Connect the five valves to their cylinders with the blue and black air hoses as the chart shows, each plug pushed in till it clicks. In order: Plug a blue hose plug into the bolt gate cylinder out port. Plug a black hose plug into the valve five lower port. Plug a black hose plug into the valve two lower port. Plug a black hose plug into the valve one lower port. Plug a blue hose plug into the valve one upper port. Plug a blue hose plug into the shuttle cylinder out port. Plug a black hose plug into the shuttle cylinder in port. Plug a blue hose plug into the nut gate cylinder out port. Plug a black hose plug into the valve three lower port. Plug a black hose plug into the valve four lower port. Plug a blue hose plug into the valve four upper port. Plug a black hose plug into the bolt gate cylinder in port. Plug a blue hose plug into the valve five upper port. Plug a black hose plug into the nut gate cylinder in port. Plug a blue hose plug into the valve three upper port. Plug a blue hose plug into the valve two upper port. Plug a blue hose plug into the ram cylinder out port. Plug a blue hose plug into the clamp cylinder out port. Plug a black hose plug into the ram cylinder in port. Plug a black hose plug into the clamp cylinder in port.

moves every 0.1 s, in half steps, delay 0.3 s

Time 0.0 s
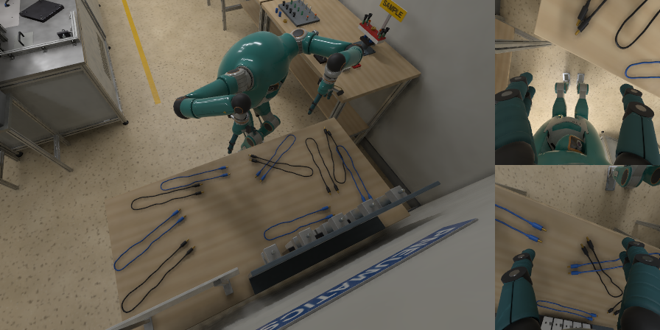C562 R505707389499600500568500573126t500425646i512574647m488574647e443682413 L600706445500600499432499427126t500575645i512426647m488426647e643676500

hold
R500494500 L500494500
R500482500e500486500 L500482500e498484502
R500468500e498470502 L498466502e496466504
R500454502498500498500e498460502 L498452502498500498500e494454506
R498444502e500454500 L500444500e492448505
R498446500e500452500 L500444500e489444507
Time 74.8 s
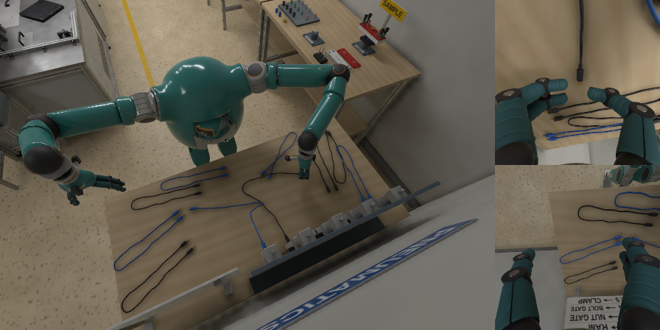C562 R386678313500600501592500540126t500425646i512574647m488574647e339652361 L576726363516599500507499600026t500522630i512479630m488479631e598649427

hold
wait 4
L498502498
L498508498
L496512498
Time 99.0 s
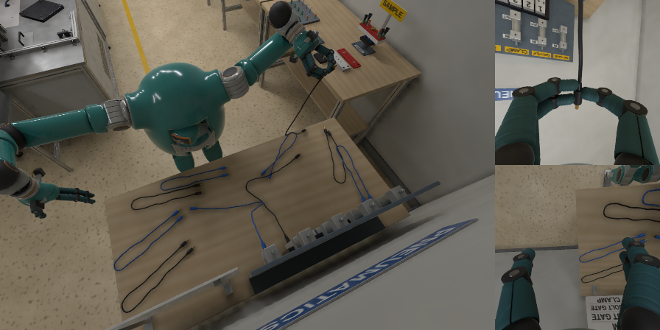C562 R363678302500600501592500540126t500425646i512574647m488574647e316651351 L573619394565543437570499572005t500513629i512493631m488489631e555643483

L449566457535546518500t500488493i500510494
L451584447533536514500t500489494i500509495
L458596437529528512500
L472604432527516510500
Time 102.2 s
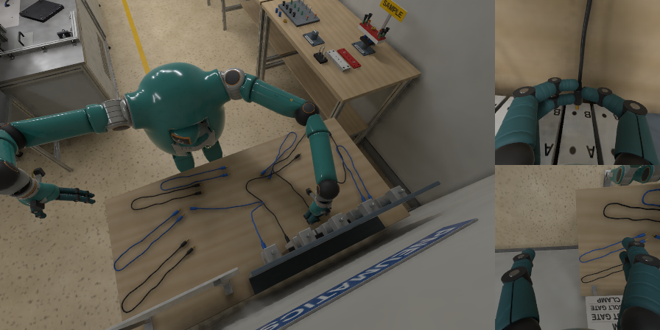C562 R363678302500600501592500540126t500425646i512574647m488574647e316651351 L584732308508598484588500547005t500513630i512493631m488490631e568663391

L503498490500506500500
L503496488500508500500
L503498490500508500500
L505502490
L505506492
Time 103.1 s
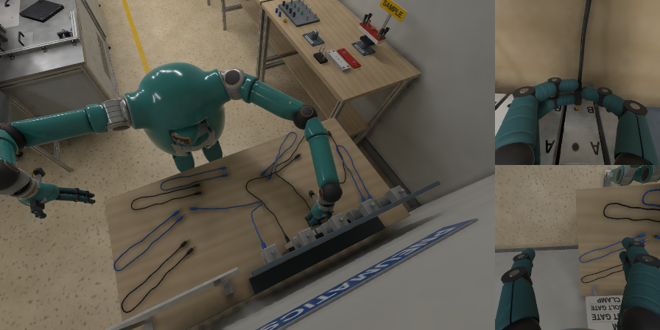C562 R363678302500600501592500540126t500425646i512574647m488574647e316651351 L585732305507598483591501542005t500513630i512493631m488489631e566665388

L507492488t500485490i500513492m500513493
L507492486m500514492
L507492484t500484490
L509494483
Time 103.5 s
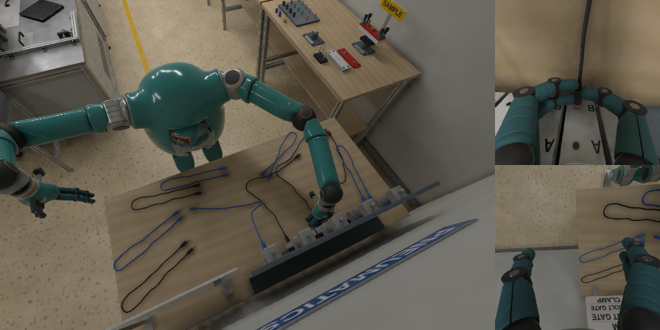C562 R363678303500600501592500540126t500425646i512574647m488574647e316651351 L586731304507598484591500542005t500513630i512493631m488489632e564665386

L509496481
L509496479
L502502498500500500500
hold
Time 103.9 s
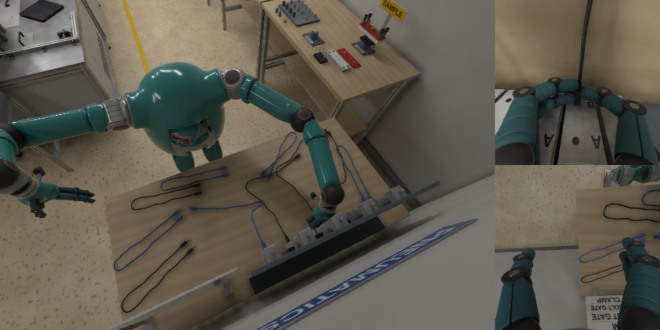C562 R363678303500600500592500540126t500425646i512574647m488574647e316651351 L586731303507599484591500542005t500513630i512493631m488489632e563665384

hold
hold
hold
hold
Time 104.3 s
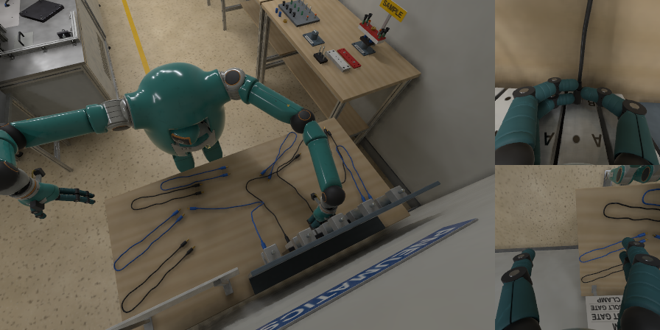C562 R363678302500600501592500540126t500425646i512574647m488574647e316651351 L587731303507599484591500542005t500513630i512493631m488489632e563665384

L498504504
L498506506
hold
hold
L500506504
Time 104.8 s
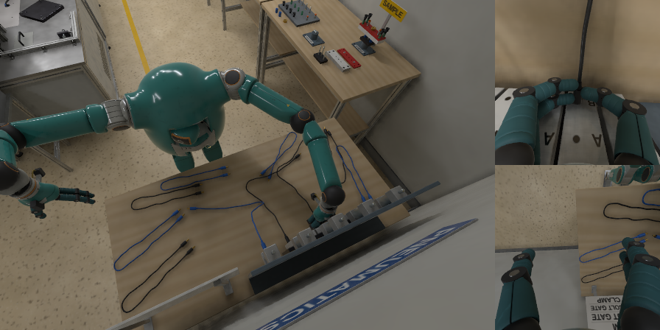C562 R363678302500600501592500540126t500425646i512574647m488574647e316651351 L586731303507598484591500542005t500513630i512493631m488489632e563665384

L500506502502500500500t500489493i500508495m500509494
L500504504t500499498i500497498m500500497
L498500506t500506500i500490499m500494498
L495480512t500507501i500489500m500493499
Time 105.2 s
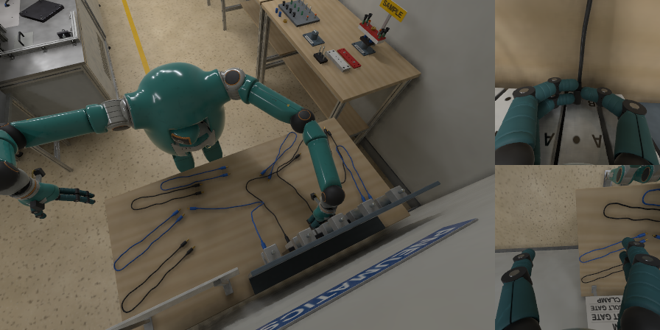C562 R363678302500600501592500540126t500425646i512574647m488574647e316651351 L586731303507598484591500542005t500513630i512493631m488489632e563665384

L495460518500498502500t500507501m500493500
L504456538500488500500t500503500m500497501
L510472561502474500500t500500499i500499500
L521486584502458500500
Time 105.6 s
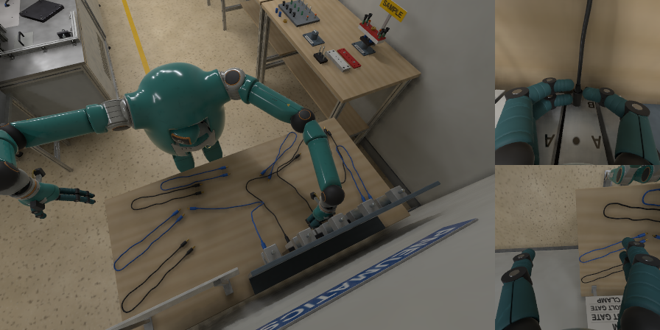C562 R363678302500600501592500540126t500425646i512574647m488574647e316651351 L586730304507599485591500542015t500517630i512485630m488485630e564665385

L528494598500444502500e538474587
L529496604500436502500e532474588
L528498600502432502500e521474580
L528500596502430500500
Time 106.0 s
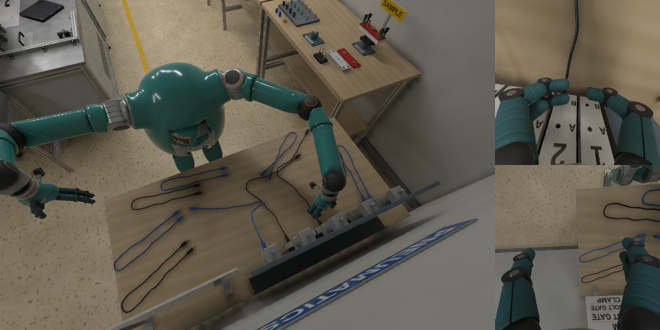C562 R363678302500600501592500540126t500425646i512574647m488574647e316651351 L588723316510599487582500558021t500520629i512482631m488482631e571659397

L528500592502428500500
L526504590502428502500
L526500586502428502500
L527498584502428500500
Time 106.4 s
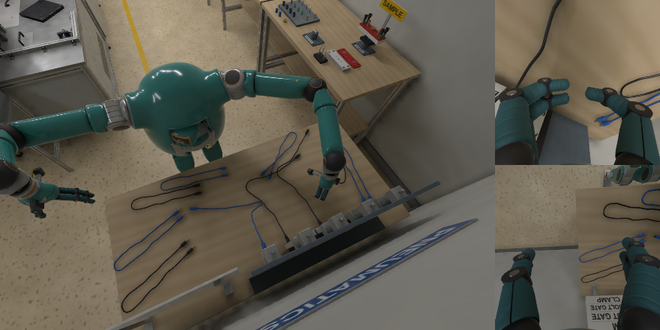C562 R363678302500600500592500540126t500425646i512574647m488574647e316650351 L594722338515599493544500590020t500519629i512482631m488482631e576653415

L525498582500430500500
L525500582500430500500
L525500582500428500500
L527500582502428500500
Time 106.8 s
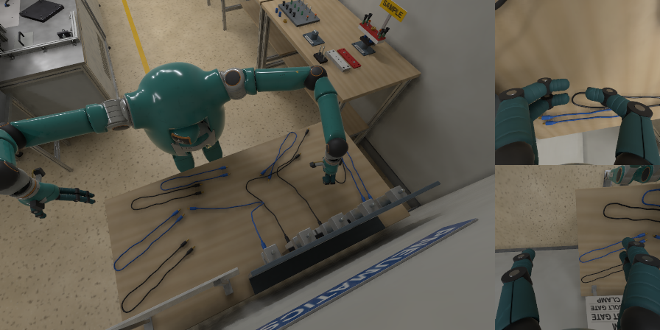C562 R363678302500600501592500540126t500425646i512574647m488574647e316650351 L600723357515599502492499600020t500519629i512482631m488482631e577651428

L527500582500430502500
L527500584500430500500
L526500586500428500500
L528500588500428500500
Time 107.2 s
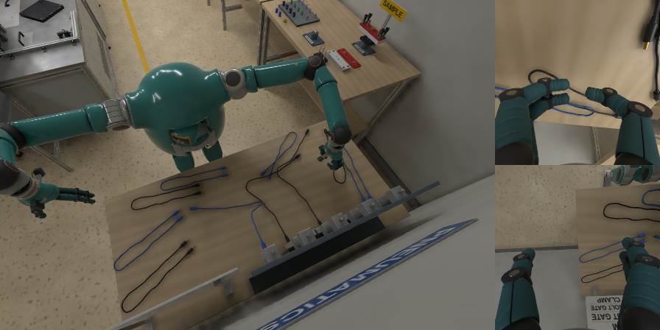C562 R363678302500600501592500540126t500425646i512574647m488574647e316651351 L605723375512599510443499582020t500519629i512482631m488482631e576648439

L530500592500430500500
L532500596500430500500
L532500600500432500500
L530504598500438500500
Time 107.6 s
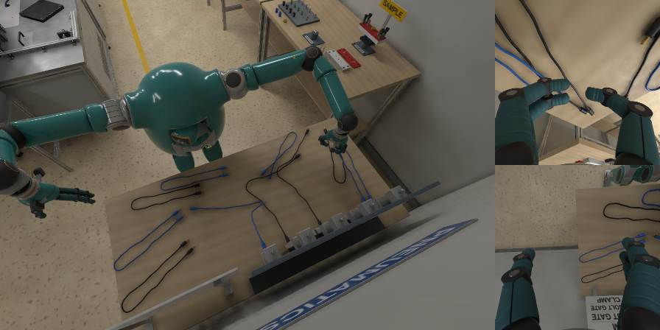C562 R363678302500600501592500540126t500425646i512574647m488574647e316651351 L611723393506599514409499541020t500519629i512482631m488482631e574645449

L528510590500446498500
L521524572500458498500
L515536551500472500500
L508540527500486500500
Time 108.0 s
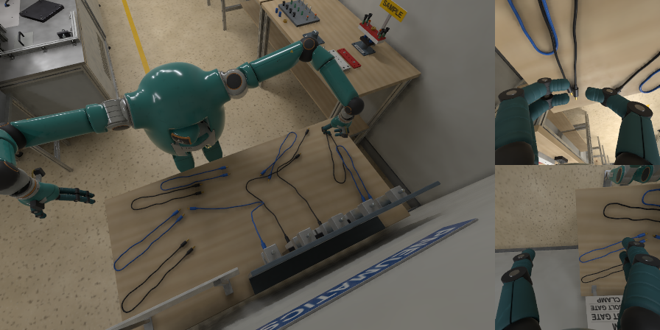C562 R363678302500600501592500540126t500425646i512574647m488574647e316651351 L618723417497599515401499488020t500519629i512482631m488482631e569641459

L503536508
L500522502
hold
hold
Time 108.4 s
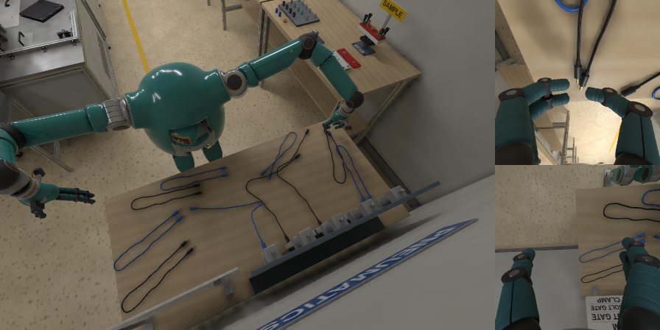C562 R363678302500600501592500540126t500425646i512574647m488574647e316651351 L621730426495599514405499470020t500519629i512482631m488482631e569641460

hold
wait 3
L518498501492498497500t500508501i500492500m500492500
L534498502484496495500t500516503i500484504m500484504
L538498502482496495500t500518508i500484507m500483507
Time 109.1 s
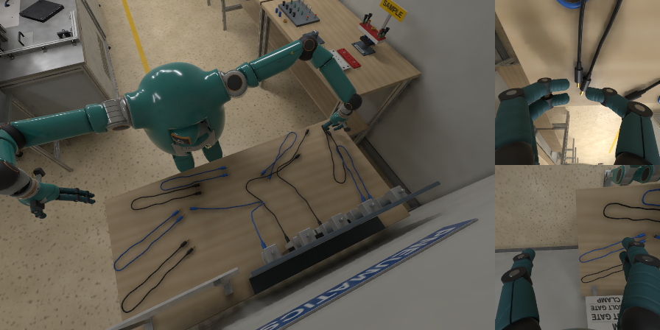C562 R363678302500600501592500540126t500425646i512574647m488574647e316650351 L621733426495599514405500470020t500519629i512482631m488482631e570642459

L532498502484498495500i500488506m500488506
L520500501490500495500i500493504m500494504
hold
hold
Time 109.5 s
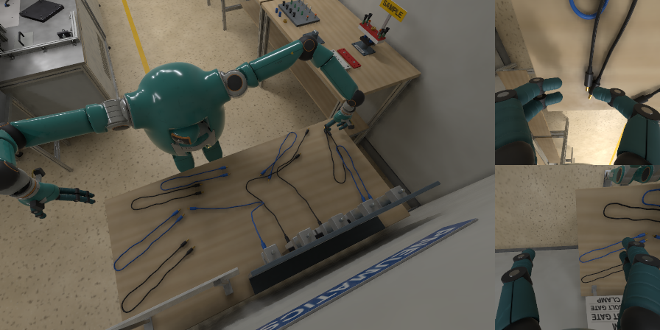C562 R363678302500600501592500540126t500425646i512574647m488574647e316650351 L626732426498600505405499468047t500533633i512469635m488468635e570642459

hold
hold
hold
L500508500
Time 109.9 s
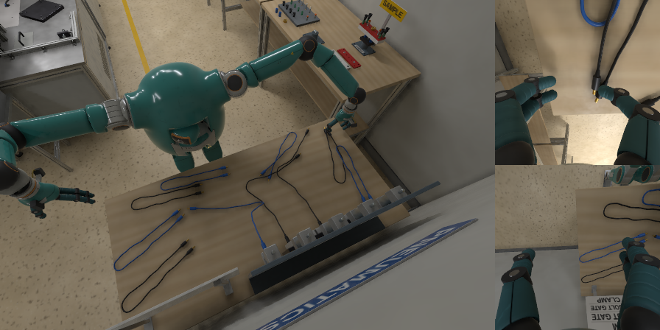C562 R363678302500600501592500540126t500425646i512574647m488574647e316650351 L629732426500600501405500468059t500539638i512462639m488462639e570642460

L500518500
L500520500
L502516500
L506508502
L512504505
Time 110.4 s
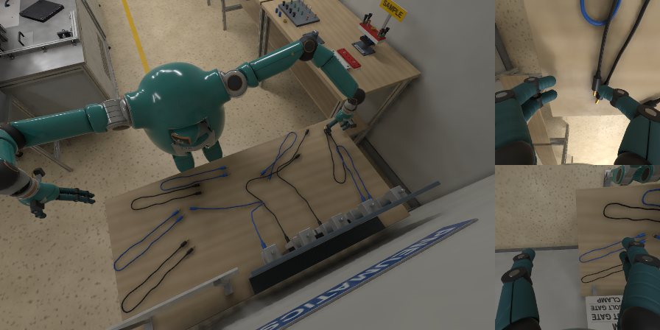C562 R363678302500600501592500540126t500425646i512574647m488574647e316650351 L629734426500600501405500468059t500539638i512462639m488462639e570642459

L514500505
L514498505t500499498i500504494m500504494
L506488502i500512492m500511492
L498480498t500499499i500512493m500511493
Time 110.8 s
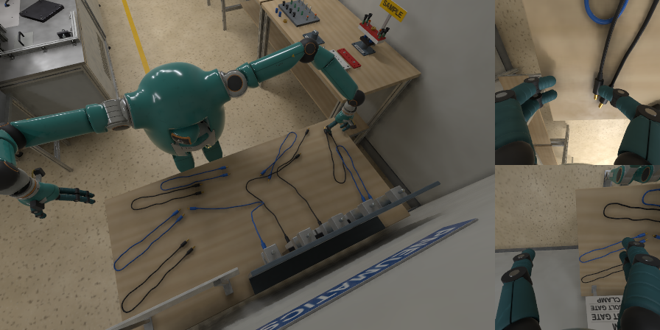C562 R363678302500600501592500540126t500425646i512574647m488574647e316650351 L630736427500600501405500468060t500539638i512462639m488462639e571644457

L486482495504500502500t500500501i500510497m500510497
L480490497510498505500i500506499
L478496495512500505500t500499500i500501500m500501500
L478498493514500505500t500493496i500503499m500503499
